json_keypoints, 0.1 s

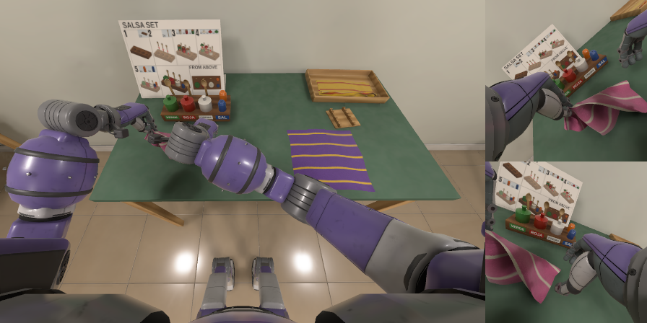R 453 135 104, 16 15 -98, 96 -25 12, 53, tips 15 13 124, 21 81 125, 4 81 125, -13 81 122. L 481 306 132, 14 -2 -99, -97 20 -14, 0, tips 13 -41 125, 21 -52 126, 4 -50 125, -12 -47 121. Base. Head 0 60. Camera 116 0 552, 50 0 -87, 0 -100 0
{"right": {"points": [434.2, 117.4, 220.6, 418.1, 144.6, 99.2, 488.7, 126.4, 107.9], "thumb": [14.6, 12.7, 124.4], "index": [20.8, 80.9, 125.3], "middle": [3.8, 81.3, 124.8], "ring": [-12.7, 81.3, 121.6]}, "left": {"points": [464.7, 308.3, 251.0, 471.4, 307.5, 130.8, 490.8, 303.5, 133.5], "thumb": [13.5, -41.0, 124.7], "index": [21.1, -52.2, 126.2], "middle": [3.6, -50.1, 125.1], "ring": [-12.4, -46.6, 121.2]}, "base": [0.0, 0.0, 0.000], "head": [0.000, 1.048]}

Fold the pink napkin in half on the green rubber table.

{"right": {"points": [434.4, 130.3, 209.5, 417.0, 161.3, 89.1, 487.4, 140.4, 96.1], "thumb": [14.9, 12.2, 124.7], "index": [20.9, 80.8, 125.3], "middle": [3.9, 81.4, 124.8], "ring": [-12.8, 81.1, 121.6]}, "left": {"points": [464.8, 309.8, 254.0, 471.3, 308.8, 133.7, 490.9, 304.0, 136.6], "thumb": [18.7, -71.5, 110.3], "index": [18.8, -31.4, 116.5], "middle": [4.7, -41.4, 120.7], "ring": [-12.4, -46.5, 121.1]}, "base": [0.0, -0.1, 0.000]}
